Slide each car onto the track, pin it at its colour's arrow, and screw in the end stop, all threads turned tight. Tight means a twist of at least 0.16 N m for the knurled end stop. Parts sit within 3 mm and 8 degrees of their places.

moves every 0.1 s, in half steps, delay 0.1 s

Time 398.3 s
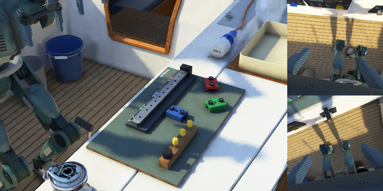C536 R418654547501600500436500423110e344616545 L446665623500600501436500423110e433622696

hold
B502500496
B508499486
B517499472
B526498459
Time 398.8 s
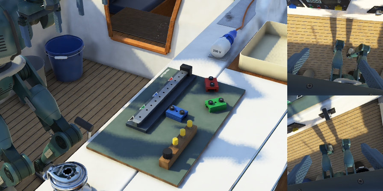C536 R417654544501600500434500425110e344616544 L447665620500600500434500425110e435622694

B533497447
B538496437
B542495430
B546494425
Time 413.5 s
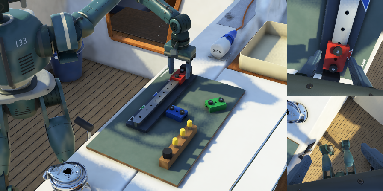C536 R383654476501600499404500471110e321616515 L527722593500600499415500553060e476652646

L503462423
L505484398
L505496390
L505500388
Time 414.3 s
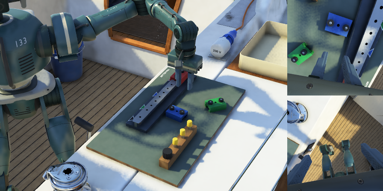C536 R383654476501600499404500471110e321616515 L528713555500600500415500553033e497663623

L505504390e533630369
L504504392498498500500e514592365
L502500395e501548379
L501506416e496516413
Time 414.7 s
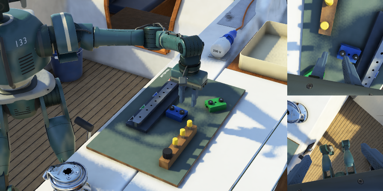C536 R383654476501600499404500471110e321616515 L530713533499600499415500552033e504687597

L501512444501502498500e496498449
L501514471e497496480
Le499498496
hold
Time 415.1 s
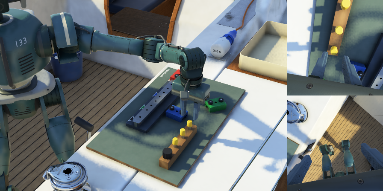C536 R383654476501600499404500471110e321616515 L530715520500600500415500553033e503689584

hold
hold
L501512496
L501522494
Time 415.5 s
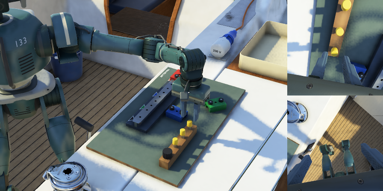C536 R383654476501600499404500471110e321616515 L530716519500600500415500553033e503689584

L501530494
L501528496498500500500
L500526498
L500522500
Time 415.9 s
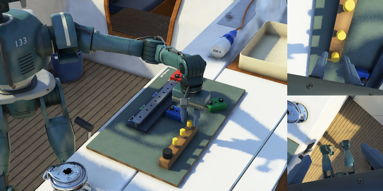C536 R383654476501600499404500471110e321616515 L530721518500600500415500553033e503691584

hold
L500504500
hold
L500500500500500500475
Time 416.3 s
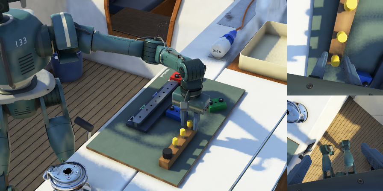C536 R383654476501600499404500471110e321616515 L530724518500600499415500553033e503691585

hold
hold
hold
hold
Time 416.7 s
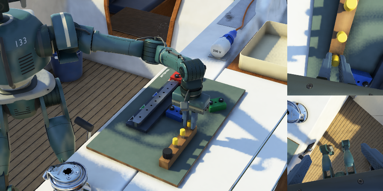C536 R383654476501600499404500471110e321616515 L530724518500600499415500553015e503691585

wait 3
L500482500
L500460500
L500438498
L499426504e502472483
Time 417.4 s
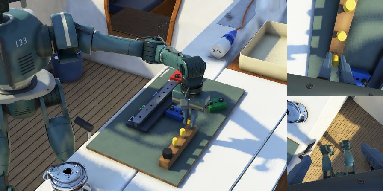C536 R383654476501600499404500471110e321616515 L530720518500600499415500553015e503690584

L498432527e506462517
L499448556e509460555
L497472583e506468589
L496490597
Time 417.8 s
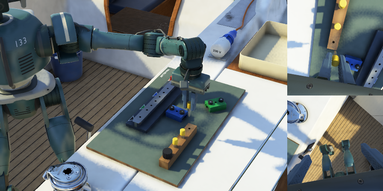C536 R383654476501600499404500471110e321616515 L530707524500600499415501553015e504684587

L493500604
L493502604
L494502606
L495502604500500500500
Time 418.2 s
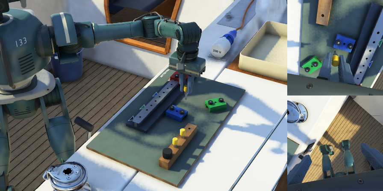C536 R383654476501600500404500471110e321616515 L528706545500600499415501553015e503677611

L495502604e455464599
L493502604
L494504606
L495504604
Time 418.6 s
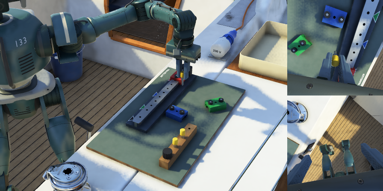C536 R383654476501600500404500471110e321616515 L527707567500600499415501553015e493669632

L496506597
L495510585
L496514563502500500500
L498516535
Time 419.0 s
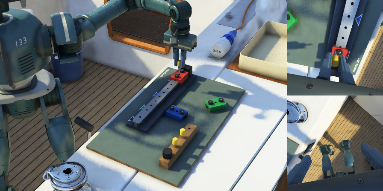C536 R383654476501600500404500471110e321616515 L526708588500600499415501552015e481665647

L500512516
hold
hold
hold
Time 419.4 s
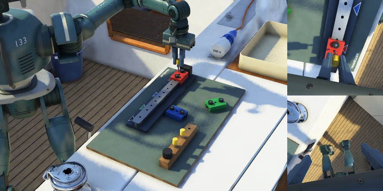C536 R383654476501600499404500471110e321616515 L526711593500600499415501553015e478665650

hold
L505506505
L508512508
L506516509
L501516504
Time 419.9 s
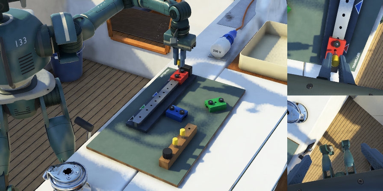C536 R383654476501600499404500471110e321616515 L527712594500600499415501553015e478665650

L500516500
L500512498
L499510496
L498510499
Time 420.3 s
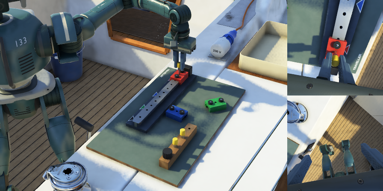C536 R383654476501600499404500471110e321616515 L527715594500600499415501552015e477665650

L498514499
L500516500e500510502
L500518500
L500518500
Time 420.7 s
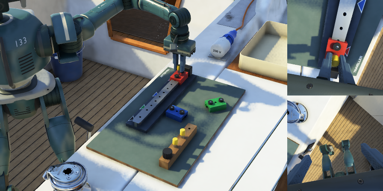C536 R383654476501600499404500471110e321616515 L526718593500600499415501552015e477666650

L500512500
L500504500
hold
hold
L500500500500500500524
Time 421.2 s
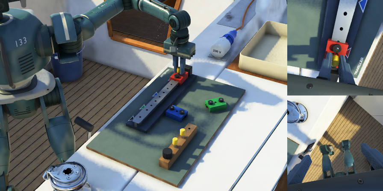C536 R383654476501600499404500471110e321616515 L526720593500600499415501553015e478667651

hold
hold
hold
hold
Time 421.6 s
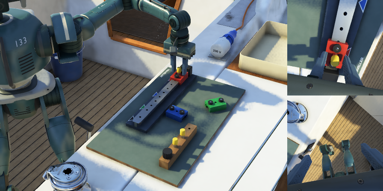C536 R383654476501600499404500471110e321616515 L526721593500600499415501553039e478667651

hold
L499492496500498500500
L498474490500492500500
L496470472500474500525
L494480446500450500500
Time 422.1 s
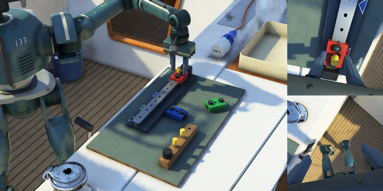C536 R383654476501600499404500471110e321616515 L526718592500600499414501550039e478666650

L491490424500434500500
L489494416498428500500
L487496417498424500500
L487498419498424500500
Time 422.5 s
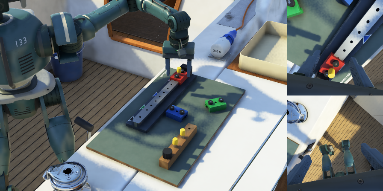C536 R383654476501600499404500471110e321616515 L524715579500600499401500510064e485666643

L489498418498424500500
L489498416498422500500
L487500419500424500500
L488502423500430500500
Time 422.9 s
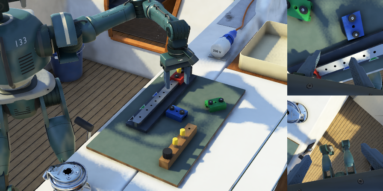C536 R383654476501600499404500471110e321616515 L522714561500600499410500456064e494668631

L491508434498440500500
L493514452498456500500
L496514472500474500500
L499506488500488500500
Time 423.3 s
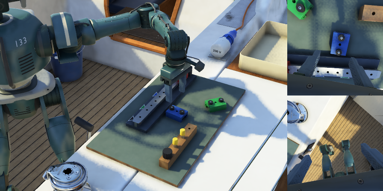C536 R383654476501600499404500471110e321616515 L520716548500600500437500422064e500673619

hold
L500500502
hold
L502508500
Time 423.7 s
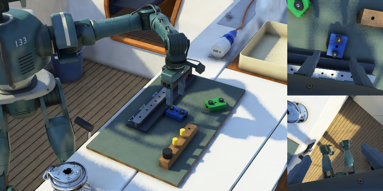C536 R383654476501600499404500471110e321616515 L520717546500600500441500419064e500674618

L505520495
L506536492
L508552492
L506556492
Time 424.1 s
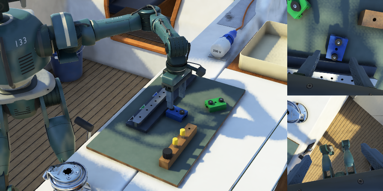C536 R383654476501600499404500471110e321616515 L521721545500600500441500419064e501674617

L503550495
L502540500
L500530502
L500518500
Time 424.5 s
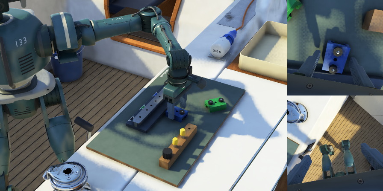C536 R383654476501600499404500471110e321616515 L521731544500600500441500419064e501675616

L500508500
hold
hold
L500500500500500500471
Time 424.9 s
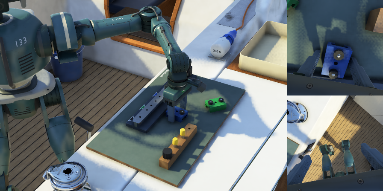C536 R383654476501600499404500471110e321616515 L522734544500600500441500419064e501675616

hold
hold
hold
hold
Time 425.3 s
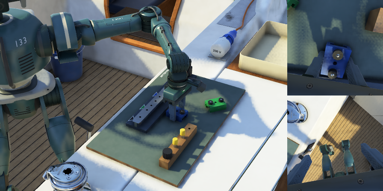C536 R383654476501600499404500471110e321616515 L522734544500600500441500419046e501675616

hold
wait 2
L500482500
L495462497500506500500
L474456484500526500500
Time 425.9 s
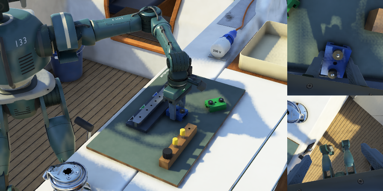C536 R383654476501600499404500471110e321616515 L522731544500600500441500419046e501675616

L450460469500550500500
L437470459500564500500
L432476456500570500500
L430482457500570500500
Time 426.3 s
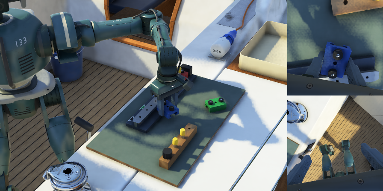C536 R383654476501600499404500471110e321616515 L511724538500600499416500446046e502677613

L431484459500570500500
L433484458500570500500
L432484456500570500500e508520445
L432488456500570500500e505516441
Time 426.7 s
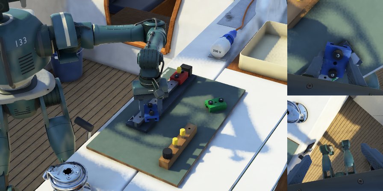C536 R383654476500600499404500471110e321616515 L497720529500600499400500495046e504682604

L433492458500568500500
L438508463500564500500
L445526468500556502500
L466536479500534502500
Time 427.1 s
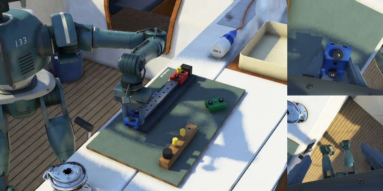C536 R383654476501600499404500471110e321616515 L483721521500600499410501543046e504685591

L486536491500514500500
L496522499
hold
hold
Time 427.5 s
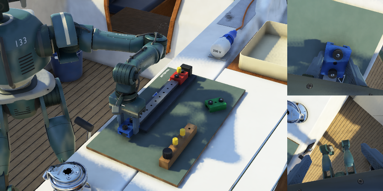C536 R383654476501600499404500471110e321616515 L480727519500600499415500553046e504688588

hold
L503502503
L506506509
L509506514
L510502518
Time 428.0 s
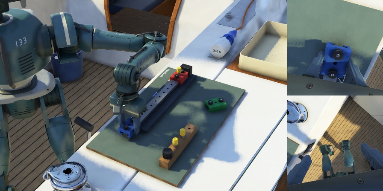C536 R383654476501600499404500471110e321616515 L481728520500600499415500552046e504688589

L510498518
L510498516
hold
hold
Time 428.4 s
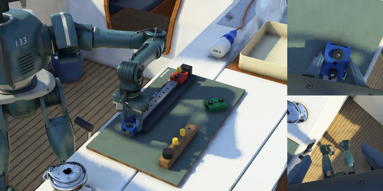C536 R383654476501600499404500471110e321616515 L483728523500600499415500552046e504686594

hold
L510500516
L522498534
L533498552
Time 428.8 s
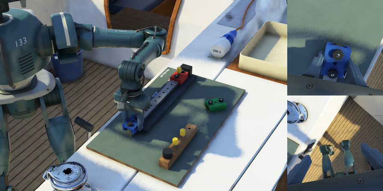C536 R383654476501600500404500471110e321616515 L484728525500600500415500552046e504686596

L542498564
L545498572
L546498574
L545498572
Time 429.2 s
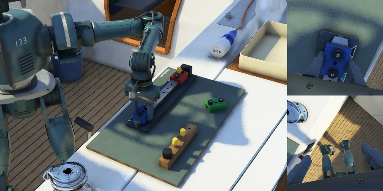C536 R383654476501600500404500471110e321616515 L493728539500600499415500552046e502678611

L545498572e468458575
L546498574e465464570
L546498574
L543498572
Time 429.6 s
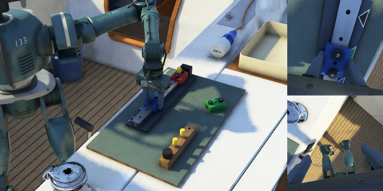C536 R383654476501600500404500471110e321616515 L502728554500600499415500552046e496669627

L542496566
L533496552
L523496536
L510496518500500498500
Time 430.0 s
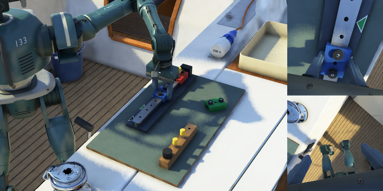C536 R383654476501600500404500471110e321616515 L510728567499600499415500552046e489663637

L503496505
hold
hold
L500498500502500500514
hold
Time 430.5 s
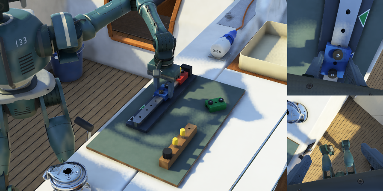C536 R383654476501600499404500471110e321616515 L511728568500600499415500552046e487662639

hold
hold
L500490500
L500472500
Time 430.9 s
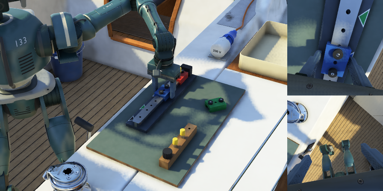C536 R383654476501600499404500471110e321616515 L511727568500600500415500552060e487662639

L503452493
L504436481
L508442455498500500473
L515464425
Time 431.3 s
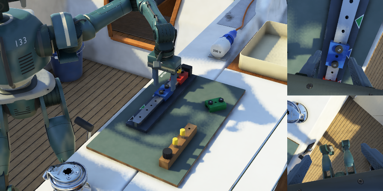C536 R383654476501600499404500471110e321616515 L511716565500600500415501552059e488662638

L521484403
L521496395
L522500392
L522502392
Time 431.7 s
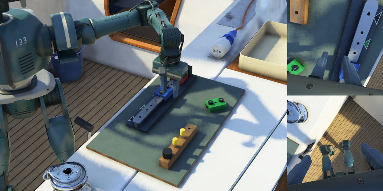C536 R383654476501600499404500471110e321616515 L516713545500600499415500553033e499671621

L520502393500500500500
L520502393e509554371
L521502395e499532379
L520504401501500498500e492504393
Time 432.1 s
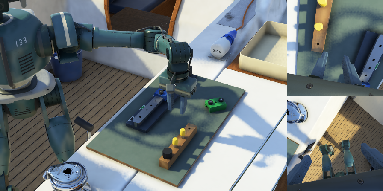C536 R383654476501600499404500471110e321616515 L520713523499600499415500553033e504685594

L518508420
L514514447
L508516473
hold
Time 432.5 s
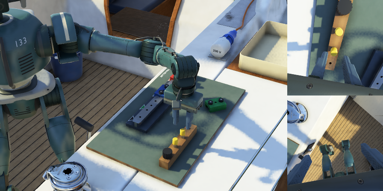C536 R383654476501600499404500471110e321616515 L523715508499600500415499552033e502686575

L501502498
hold
hold
L500510502
L500522502
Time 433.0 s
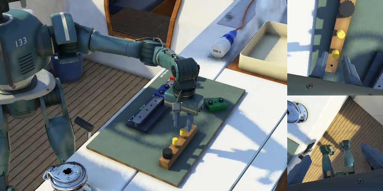C536 R383654476501600499404500471110e321616515 L524716507500600500415500552033e502687574

L500528502
L500526500
L500524500
L500520498
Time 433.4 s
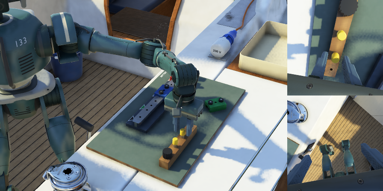C536 R383654476501600499404500471110e321616515 L524722507500600500415500552033e502688576

L500514500
hold
hold
L500498500498500500475
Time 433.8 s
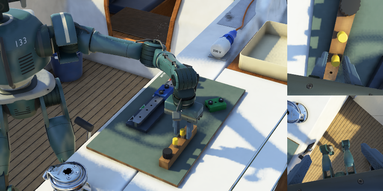C536 R383654476501600499404500471110e321616515 L524724507500600500415500552033e502689577

hold
L500500500500500500500
hold
hold
